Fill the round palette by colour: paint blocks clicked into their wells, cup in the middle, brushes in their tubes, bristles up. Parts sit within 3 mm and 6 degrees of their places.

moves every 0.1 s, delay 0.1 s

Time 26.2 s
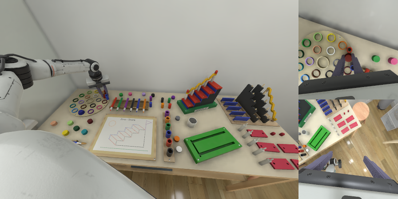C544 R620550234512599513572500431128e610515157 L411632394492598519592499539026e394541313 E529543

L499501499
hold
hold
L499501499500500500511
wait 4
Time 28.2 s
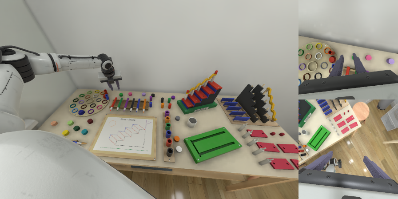C544 R620550234512599513572500431128e610515157 L435619399490591539597500525037e397537315 E529543

L513504503502502500500
L505505501
hold
hold
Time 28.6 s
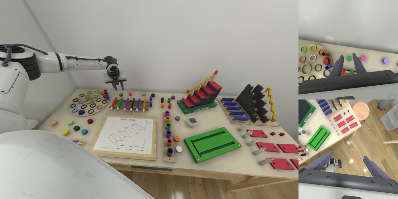C544 R620550234512598513572500431128e610515157 L440621400490590542597500523037e401536317 E529543

hold
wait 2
L500508501
L500517501
L500523500501501500500
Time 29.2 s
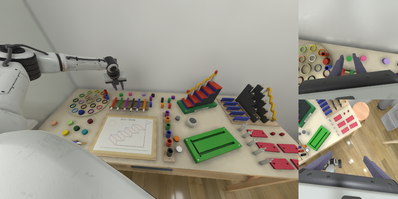C544 R620550234512598513572500431128e610515157 L440622401490590542597500523037e401536318 E529543

L500524500e501515502
L500519500500500500500e503511502
L499513500e503505502
hold
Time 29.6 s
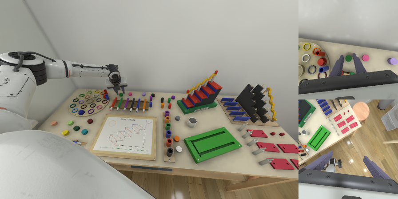C544 R620550234512598513572500431128e610515157 L440631401490590543597500522037e403541319 E529543

L500501500
hold
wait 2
L500500499500500500463
hold
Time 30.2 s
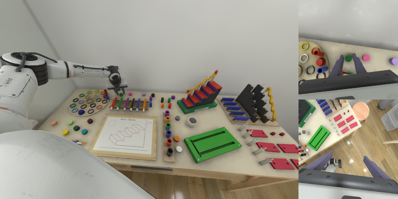C544 R620550234512599513572500431128e610515157 L440633401490590543597500522037e403541319 E529543

L500500500
hold
hold
hold
L500496500
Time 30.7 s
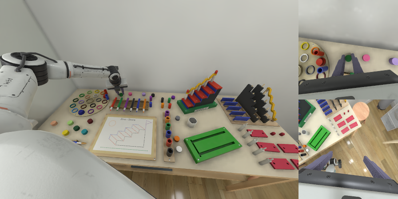C544 R620550234512599513572500431128e610515157 L440633401490590543597500522025e403541319 E529543

L500489500
L497479500
L491469500
L478469500
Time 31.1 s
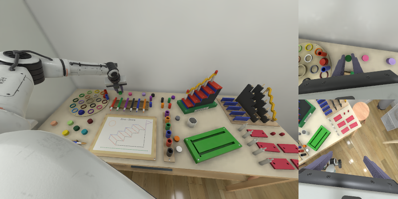C544 R620550234512599513572500431128e610515157 L439626401490590543598500522025e401540318 E529543

L464476499
L454485498
L450492498
L448498499
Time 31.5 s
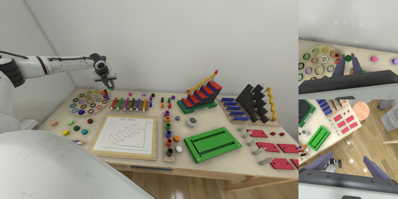C544 R620550234512599513572500431128e610515157 L422616400491590543598499522025e391539310 E529543

L449500499
L449500498
L448500498
L449500499
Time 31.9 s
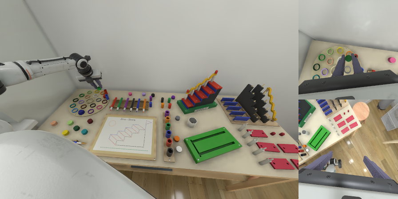C544 R620550234512599513572500431128e610515157 L399616399491590543598499522025e382541302 E529543

L449500499
L449502499
L449505498
L456510498
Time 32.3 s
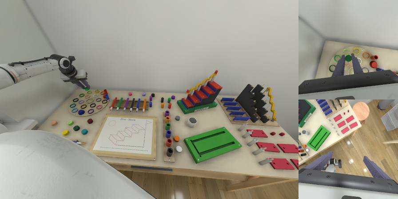C544 R620550234512598513572500431128e610515157 L377617399491590543598499522025e378543296 E529543

L466515499
L478516500
L490513500
L497508500
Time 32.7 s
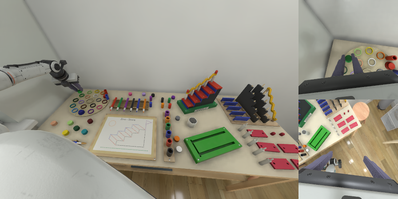C544 R620550234512598513572500431128e610515157 L363623398491590543598500522025e378544297 E529543

L500504500
L500501500
hold
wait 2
L500507500
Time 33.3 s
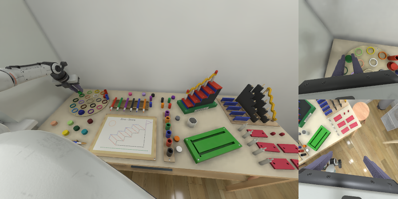C544 R620550234512599513572500431128e610515157 L363625398490590543597500522025e379544297 E529543

L501513499
L501515499
L501515500
L501519500
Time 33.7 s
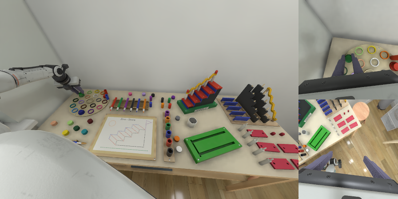C544 R620550234512599513572500431128e610515157 L363629398490590543597500522025e380545298 E529543

L501524498
L501527498
L501524498
L501510498
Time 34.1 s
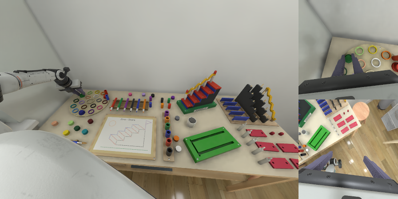C544 R620551234511598513572501431128e609515158 L362632400490588546597500523026e379546301 E529543

L500497499
L500495499
L500494500
hold
